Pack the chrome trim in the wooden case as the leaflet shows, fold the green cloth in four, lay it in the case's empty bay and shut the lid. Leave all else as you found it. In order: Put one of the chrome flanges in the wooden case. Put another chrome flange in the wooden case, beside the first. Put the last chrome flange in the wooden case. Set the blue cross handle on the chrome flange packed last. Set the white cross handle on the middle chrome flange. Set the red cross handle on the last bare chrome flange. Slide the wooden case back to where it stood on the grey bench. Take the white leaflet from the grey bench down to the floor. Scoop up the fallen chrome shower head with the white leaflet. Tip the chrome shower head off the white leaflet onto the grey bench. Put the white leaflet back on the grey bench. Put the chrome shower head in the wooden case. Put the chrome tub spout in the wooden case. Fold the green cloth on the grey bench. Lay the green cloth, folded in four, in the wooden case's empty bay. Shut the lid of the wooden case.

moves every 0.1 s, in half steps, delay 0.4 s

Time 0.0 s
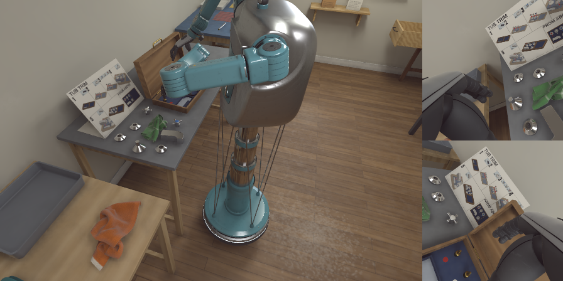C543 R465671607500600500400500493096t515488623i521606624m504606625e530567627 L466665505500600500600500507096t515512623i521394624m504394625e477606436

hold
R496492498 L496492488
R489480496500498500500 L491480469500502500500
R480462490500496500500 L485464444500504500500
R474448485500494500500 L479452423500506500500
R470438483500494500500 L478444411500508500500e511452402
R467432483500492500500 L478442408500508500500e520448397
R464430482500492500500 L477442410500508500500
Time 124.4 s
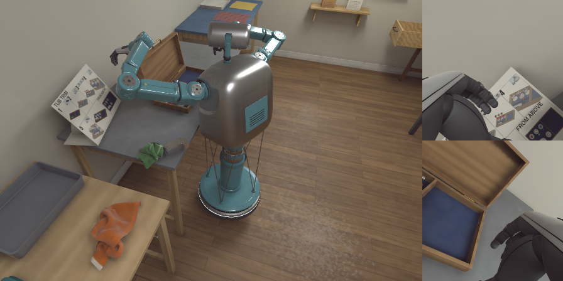C543 R521697673501600499421501561040t515509625i515584625m507544574e611667663 L386665573469595506593532480048t515485624i521422625m504421625e414650495

L425508477499494496500
L405508471499492496500
L399508469499492496500
L399508469500492497500
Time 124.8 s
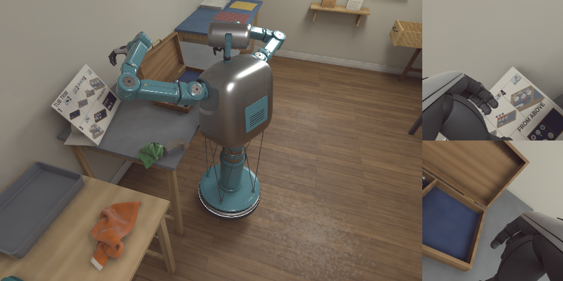C543 R521697673501600499421501561040t515509625i515584625m507544574e611667663 L381666571470595506593531481049t515485624i521421625m504421625e414651494

L397508467500492497500e498502504
L396508468500492497500e497496512
L396508468500492497500e494496522
L397510470500492497500e491498532
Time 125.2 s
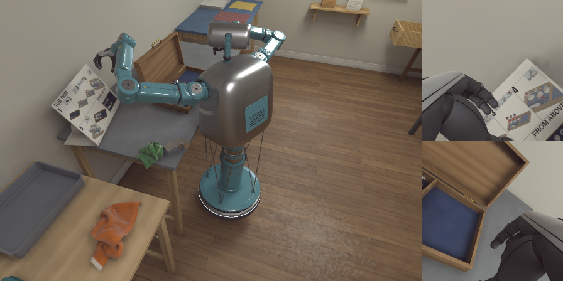C543 R521697673501600499421501561040t515509625i515584625m507544574e611667663 L361667565473596504595527486049t515486624i521421625m504421625e414655493

L397512470499492496500e491494544
L403516475499492498500
L426526486
L451534495
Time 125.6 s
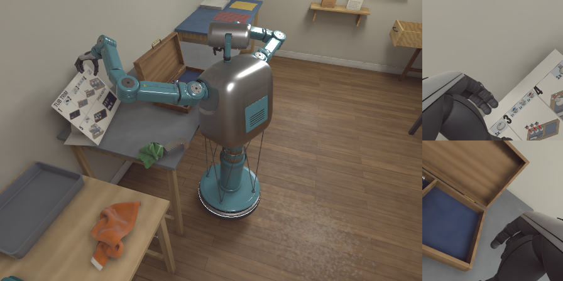C543 R521698673501600499421501561040t515509625i515584625m507544574e611667663 L339669558476597502597524492049t515486624i521421625m504421625e413654498

L469538499
L480538503500500500500
L490534503
L498528501
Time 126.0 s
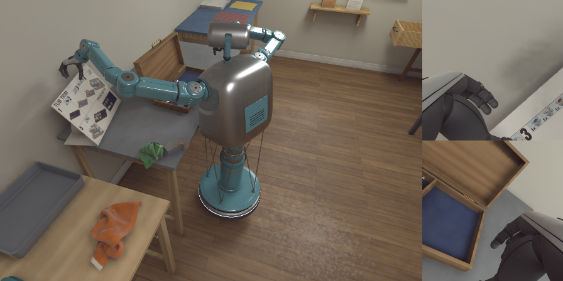C543 R521697673501600499421501561040t515509625i515584625m507544574e611667663 L323675554478597501597522496049t515486624i521421625m504421625e411654507

L502526499
L503526500
L503522500
L503514500
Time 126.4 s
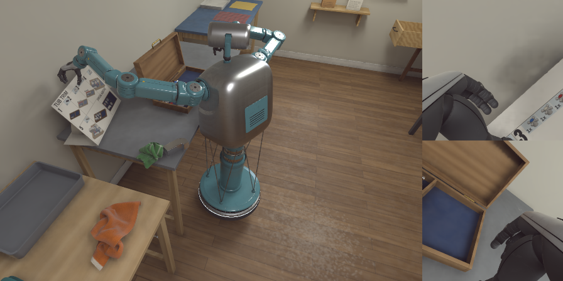C543 R521697673501600499421501561040t515509625i515584625m507544574e611667663 L320682555478598501597522495049t515486624i521421625m504421625e410657508

hold
L500502500
hold
hold
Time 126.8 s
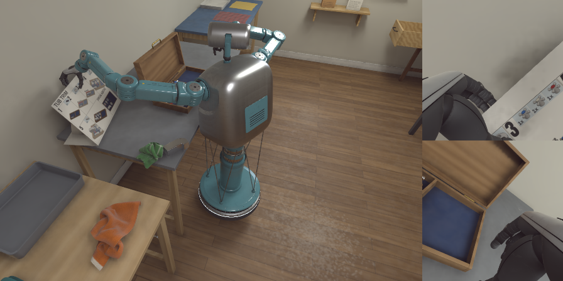C543 R521697673501600499421501561040t515509625i515584625m507544574e611667663 L321686555478597501597522496049t515486624i521421625m504421625e410659506

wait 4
L500500497
hold
hold
hold
Lt500496500i500503500m500503500
Lt500491500i500509500m500509500
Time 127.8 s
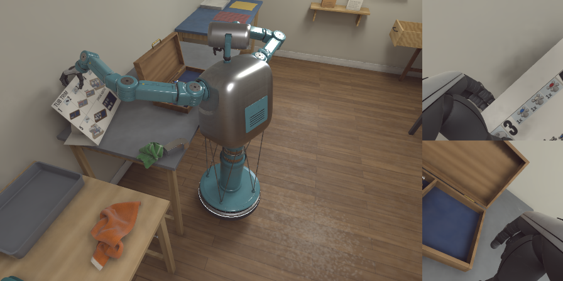C543 R521697673501600499421501561040t515509625i515584625m507544574e611667663 L321687554478597501597522495049t515486624i521421625m504421625e410659505

Lt500488500i500512500m500512500
Lt500489500i500512500m500512500
Lt500490500i500506500m500505500
Lt500497500i500506500m500505500
Lt500496500m500504500
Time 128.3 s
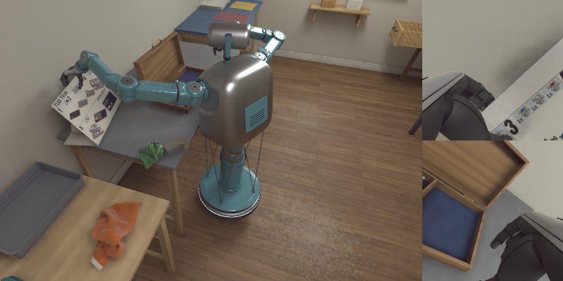C543 R521697673501600499421501561040t515509625i515584625m507544574e611667663 L321687554478597501597522496034t515478624i521429626m504429625e410659505

Lt500497499i500504499m500502499
Lt501489496i500508497m500503498
L501500502t502482494i499512496m500505498
L504498502t501484494i499511496m500505498
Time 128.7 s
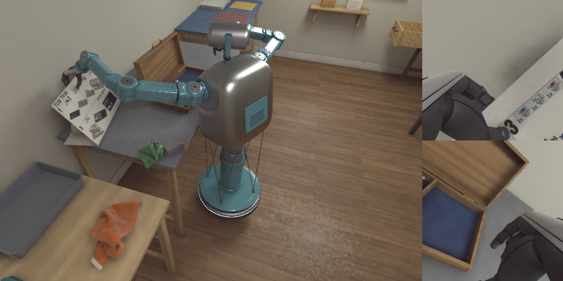C543 R521697673501600499421501561040t515509625i515584625m507544574e611667663 L321687554478597501597522496018t515470625i521437626m504437626e410659505

L513494500500500497500t502484493i499512495m500505498
L523488500501500494500t502487495i500511496m500502499
L534484499500500493500i500511497m500503499
L542482499500500493500t501491497i500509497
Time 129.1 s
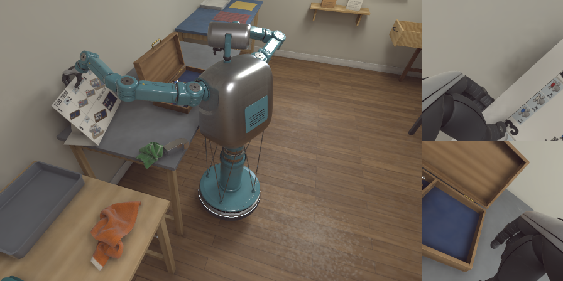C543 R521697673501600499421501561040t515509625i515584625m507544574e611667663 L321686554478598501597522496005t516461622i520441624m504442623e410659505

L544482499500500490500t501492498i500507498m500503500
L544484499499500488500t500497499i500504499m500501500e506486485
L544486499499500488500t500500501i500502500m500500501
L546486498499500488500t500503501i500500501m500499500
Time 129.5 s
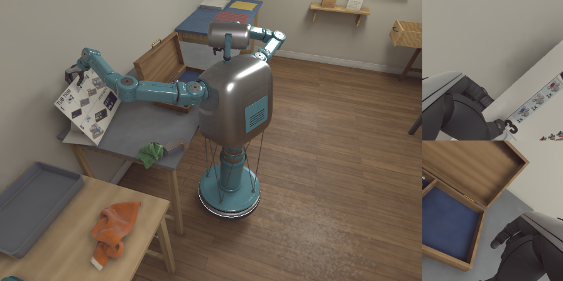C543 R521697673501600499421501561040t515509625i515584625m507544574e611667663 L328683554483599501598517496001t516459621i521444623m504443623e411658502

L546488498500500487500t500503502m500500501
L546490498500500487500t500503501m500499501
L546490498499500486500
L544490499499500486500t500505501i500494501m500496501
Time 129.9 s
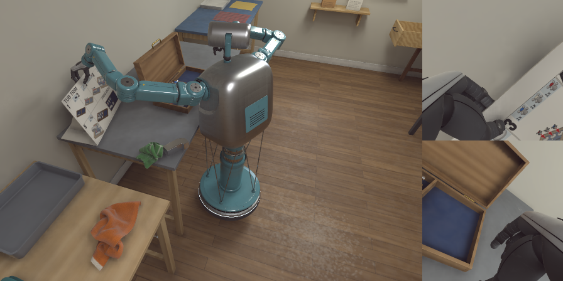C543 R521697673501600499421501561040t515509625i515584625m507544574e611667663 L338680554491600500599509496002t516460622i521444624m504443624e412656499

L537494499499500488500t500505501i500493501
L520498500500500493500
Li500499500
Li500501500
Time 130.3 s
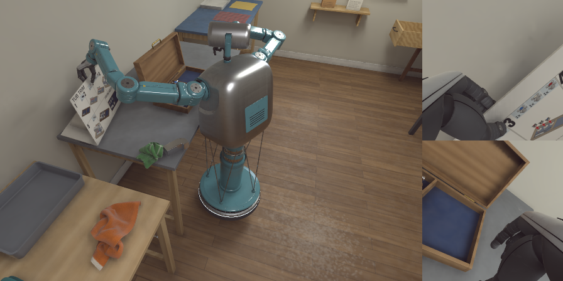C543 R521697673501600499421501561040t515509625i515584625m507544574e611667663 L348678553500600500600500496007t515464623i521442625m504441625e413655497

L500500500t500498500i500503499
Lt500495500i500506500
hold
Lt500496500i500499500
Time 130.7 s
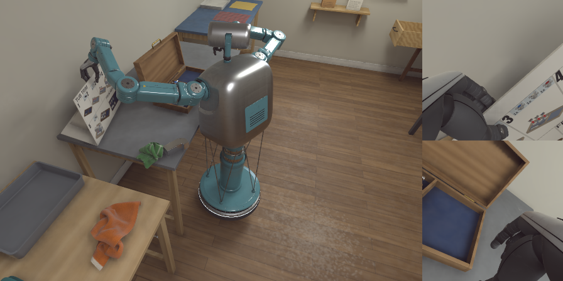C543 R521697673501600499421501561040t515509625i515584625m507544574e611667663 L350678553504600500600497496015t515467624i521438626m504438626e413655496

Lt500496500
Lt500496500
Lt500496500
Li500501500m500501500
